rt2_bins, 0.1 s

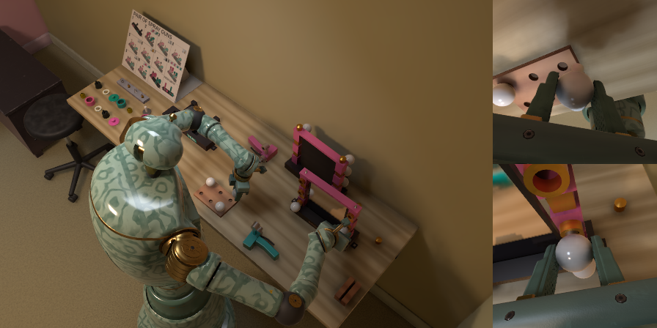R 615 -213 132, 68 29 -67, 39 -92 0, 38. L 338 126 87, -22 6 -97, -25 -97 0, 38. Base. Camera 27 -815 1641, 21 55 -81, 92 -40 -3

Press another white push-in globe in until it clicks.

0 130 128 128 128 128 128 255 135 121 131 126 115 133 189 128 128 128
